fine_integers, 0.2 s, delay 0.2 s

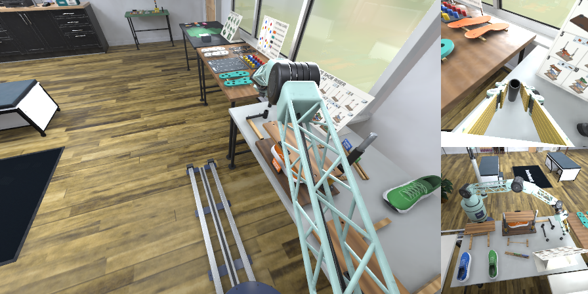R 1132 610 79, 70 -6 -71, -9 -100 0, 36. Base. Head 37 48. Camera 43 258 731, 53 41 -74, 61 -80 0
113150,60959,7942,28691,-1216,11878,3650,0,0,0,6508,8363

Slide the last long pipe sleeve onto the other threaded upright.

113150,60969,7986,28704,-1210,11880,0,1,6,4,6493,8365
